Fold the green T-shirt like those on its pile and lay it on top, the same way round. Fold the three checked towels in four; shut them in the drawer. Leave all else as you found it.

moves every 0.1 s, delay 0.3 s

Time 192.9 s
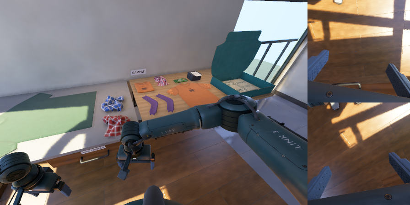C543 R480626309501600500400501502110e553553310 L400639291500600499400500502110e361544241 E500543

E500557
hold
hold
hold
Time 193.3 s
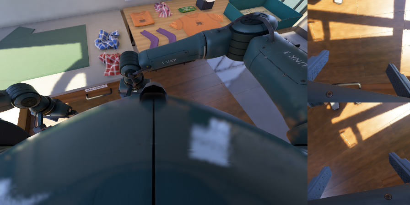C567 R479619314501600500400501501110e553545316 L400632295500600499400500501110e361536246 E500567

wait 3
E500497
E500479
E500449
E500420
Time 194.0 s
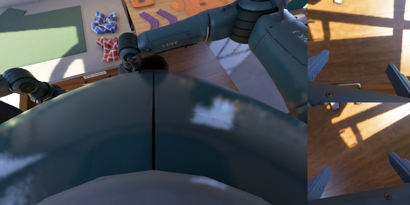C569 R479618315501600500400501501110e553545317 L400631296500600499400500501110e361536246 E500569

E500405
E500412
E500440
hold
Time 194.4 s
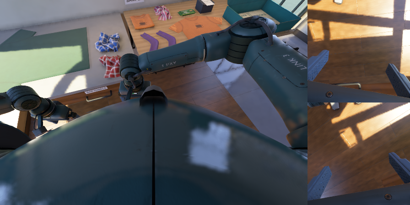C557 R480622311501600500400501501110e553548313 L400635293500600499400500502110e361539243 E500556

hold
hold
hold
hold
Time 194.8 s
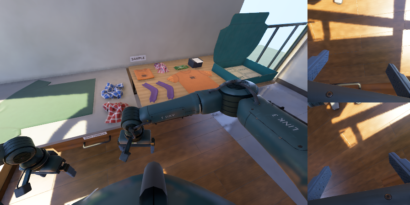C542 R480627308501600500400501502110e553553310 L400640290500600499400500502110e361544241 E500542

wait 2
B500501500
B501503501
B501506502
R500500500 B501509503
B502511504
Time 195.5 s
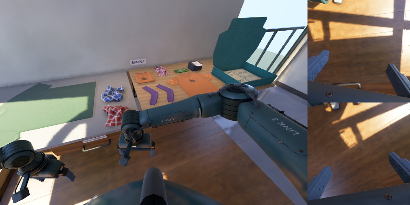C542 R480627308501600500400501502110e553554310 L400640290500600499400500502110e361544241 E500541

B503513504
B503516505
B503519506
B503521507
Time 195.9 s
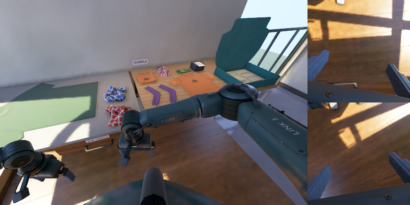C542 R480627308501600500400501502110e553554310 L400640290500600499400500502110e361544241 E500541

B504523507
B505525508
B505527508
B505529509
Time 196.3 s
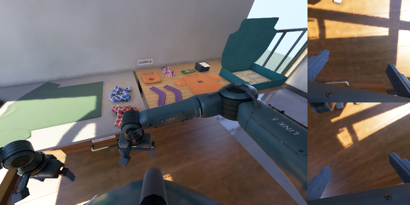C542 R480627308501600500400501502110e553554310 L400640290500600499400500502110e361544241 E500541

B505531510
B505532511
B506534511
B506536511
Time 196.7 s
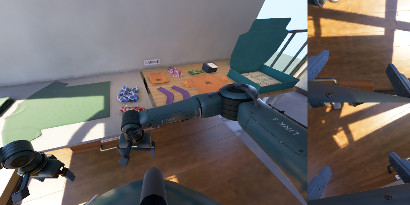C542 R480627308501600500400501502110e555554309 L400640290500600499400500502110e363544241 E500541

B506537511
B506538512
B507539513
B507540513
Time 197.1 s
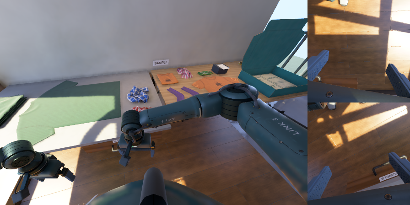C542 R480627308501600500400501502110e556554309 L400640290500600499400500502110e363544241 E500541

B507540513
B507541513
B507541513
B507542513
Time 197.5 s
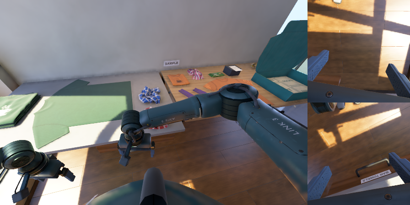C542 R480627308501600500400501502110e556554309 L400640290500600499400500502110e363544241 E500541

B507541513
B507541513
B507541513
B507541513
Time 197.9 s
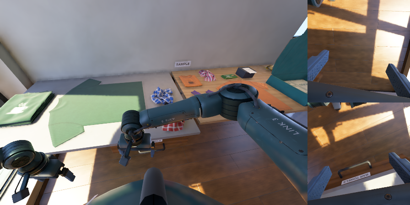C542 R480627308501600500400501502110e553554310 L400640290500600499400500502110e361544241 E500541

B507541513
B506540513
B506538512
B506537512
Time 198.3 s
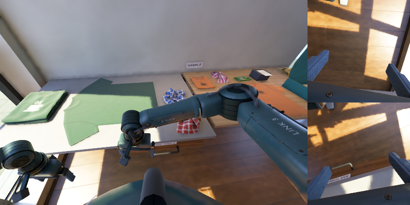C542 R480627308501600500400501502110e556554309 L400640290500600499400500502110e363544241 E500541

B506536511
B506536511
B506533511
B506531511
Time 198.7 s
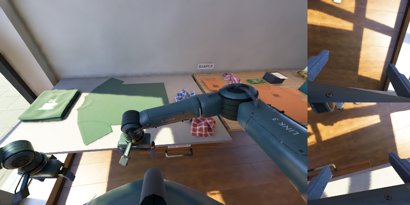C542 R480627308501600500400501502110e553554310 L400640290500600499400500502110e361544241 E500541

B505530510
B505529508
B504526508
B504524508
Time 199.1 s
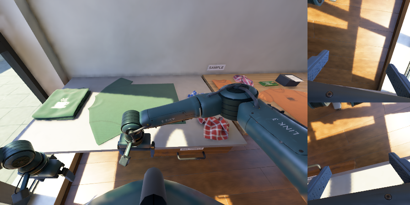C542 R480627308501600500400501502110e555554309 L400640290500600499400500502110e363544241 E500541

B504522507
B504520506
B503517506
B502515505
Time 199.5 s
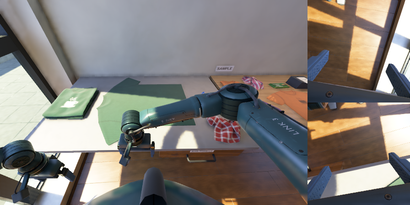C542 R480627308501600500400501502110e553554310 L400640290500600499400500502110e361544241 E500541

B502512504
B502510503
B502507502
B501505501
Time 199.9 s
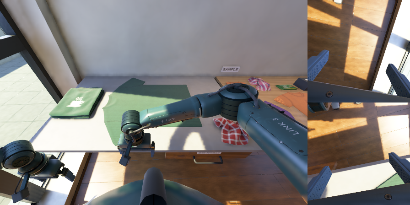C542 R480627308501600500400501502110e553554310 L400640290500600499400500502110e361544241 E500541

hold
hold
hold
hold
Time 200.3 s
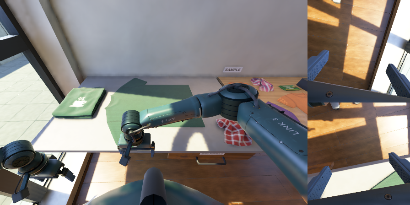C542 R480627308501600500400501502110e554554310 L400640290500600499400500502110e361544241 E500541

hold
R508500506 L504499504
R518500513501500500492 L509498509500500500492
R529500521502500500500 L515497515
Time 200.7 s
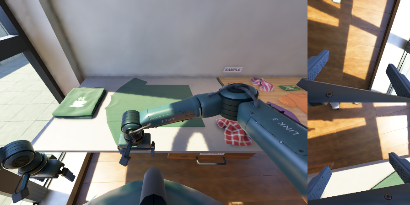C542 R480627308501600500400501502110e553554310 L400640290500600499400500502110e361544241 E500541

R537501526503500500490 L518497519500500500489
R540501528503500500500 L520498520
R540501527503500500495 L520497520500500500495
R538501527503500500500 L520498520
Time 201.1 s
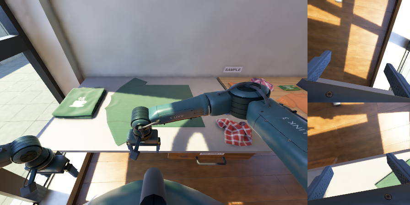C542 R491627316501600503400501502098e564552309 L406639296500600499400500502098e362552243 E500541

R538502527503500500495 L519498520500500500495
R538503526503500500500 L519499520
R537503526503500500495 L519499520500499500495
R536503525503500500500 L519499520
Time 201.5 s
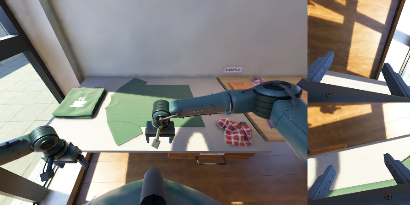C542 R506627326500600507400500502089e575550307 L413638303500600499400500503088e365561248 E500541

R535503525503500500494 L518499520501500500494
R535503524503500499500 L518499520
R534504523503500499495 L518500520500500500495
R533504522503500500500 L518500520
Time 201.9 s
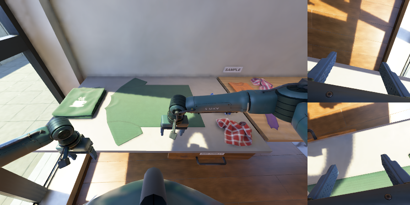C542 R521628336500599511400500502078e586549303 L421637311500600499400500502078e370572255 E500541

R534505522503500500495 L518500520500500500495
R533505522503500500500 L517500520
R533506522503500500495 L517500520500500500495
R532506522503501500500 L517500520
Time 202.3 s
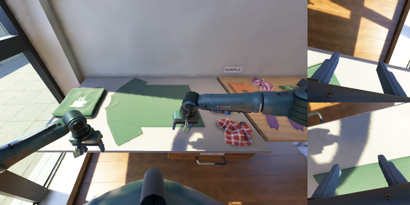C542 R538630347500599515400500502067e595549298 L430637321500600499400500502066e379580266 E500541

R531506521503501500494 L518500520501500500494
R530509520503500500500 L517503520
R530513518502500500492 L516507520500500499492
R530520518 L516514520
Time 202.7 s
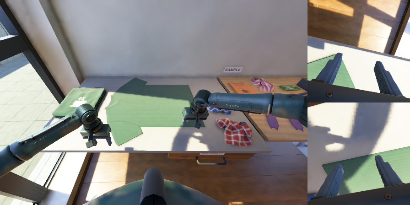C542 R551633356500598519400500502056e600550294 L437637329500600500400500502055e386584274 E500541

R529526517500500500495 L516520520500500500495
R525529515 L514523518
R520526512 L512521515
R515521509 L509517512
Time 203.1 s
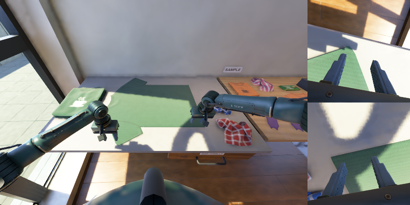C542 R564641363500598521400500502043e600555293 L444643338500600499400500502042e395587280 E500541

R511514506 L506512508
R506507504 L503506504
R502502501500500499497 L501502501501500500497
hold
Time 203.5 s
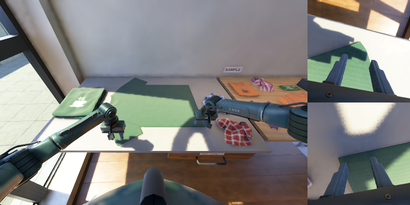C542 R571650367500598520400500502043e597560294 L448650343500600499400500502042e402590284 E500541

hold
hold
hold
R500502501 L501502499
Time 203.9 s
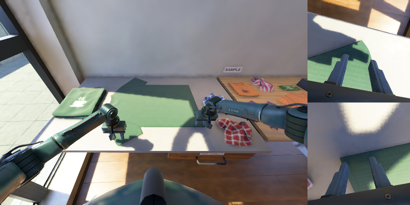C542 R571650368501598520400500502040e596561294 L449650343500600500400500502039e402590284 E500541

R500504501 L503504498
R500506500501500501500 L506507497
R500507500 L507508497
R501506500 L506507497
R500504501 L503504499
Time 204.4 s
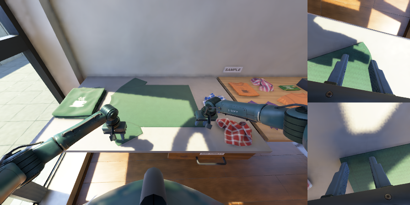C542 R571651368501598521400500502040e596561295 L449651342500600500400500502039e403590283 E500541

L501502500
hold
hold
hold
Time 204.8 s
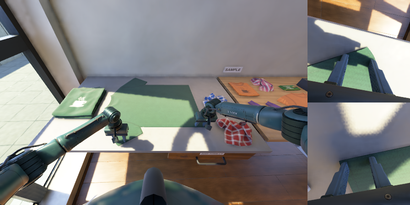C542 R572653368500598521400500502040e595563294 L451654342500600500400500502039e404592283 E500541

R500501500 L500501500
R500502500 L500502500
R500503500 L500503499
R500503501 L500504500
R500503501 L500504500
R500504501 L500505500499500500500
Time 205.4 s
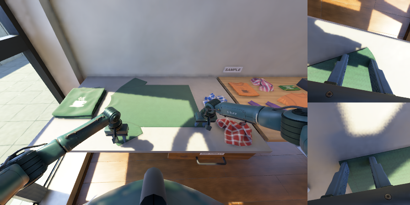C542 R572654368500598521400500502040e595563295 L452655341500600500400500502039e404592283 E500541

hold
L500504499
hold
L500503500
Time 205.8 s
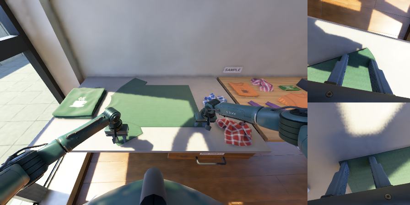C542 R572654369500598522400500502040e594564295 L452655342500600500400500502039e405592283 E500541

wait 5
L500504500
hold
R500504500500500500496 L500503500500500500496
hold
L500504499
hold
R500504499499500500495 L499504500499500501496
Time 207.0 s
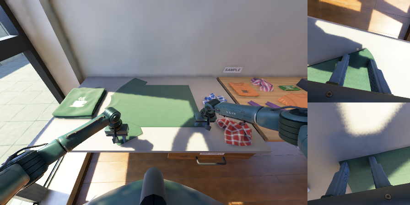C542 R572654369501598522400500502036e594564295 L452655342501600500400501502036e405592283 E500541

hold
hold
hold
R500504499500500500496 L499503499500499500494
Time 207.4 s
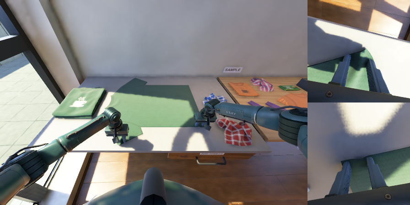C542 R572654369501598521400500502031e594564295 L452655342500600500400500502032e405592284 E500541

hold
L499504500
hold
R500504500499500501495 L499504499499500501496
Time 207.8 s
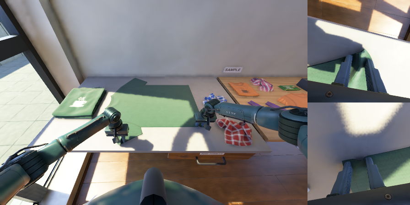C542 R572654369501598522400500502027e594564295 L452655342501600500400501501026e405592283 E500541

hold
R500504499500499500500
hold
R500505499500500500495 L499504499500500500495
hold
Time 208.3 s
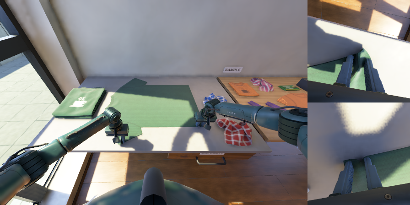C542 R572654369500598521400499503023e594564295 L452655342500600500400500501022e405592283 E500541

R500504499499500500500
hold
R500504499499500500495 L498504499499500501495
hold
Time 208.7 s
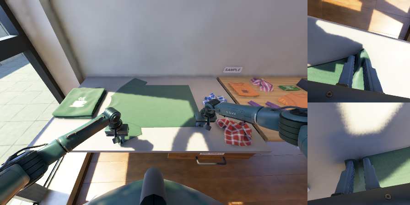C542 R572654369500598522400500502018e594564295 L452655342501600500400501501018e405592283 E500541

hold
R500505499
R500505499500499500496 L499504500499500501496
R500504499
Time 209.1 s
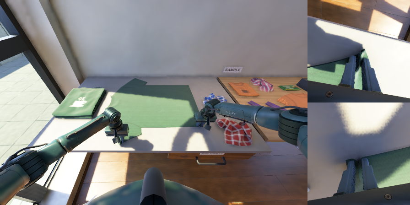C542 R572654369500598521400500502013e594564295 L452655342500600500400500501013e405592283 E500541

L499504500500500500500
R500505499499500500500 L499504499500500500500
R500504499499500500497 L499504499500500500497
hold
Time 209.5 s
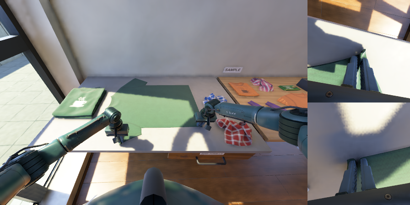C542 R571654369500598522400500502009e594564295 L452655342500600500400500502008e405592283 E500541

R501505499500500500503 L498504500499500501503
hold
R501504499499500500495 L499504500500500501495
hold
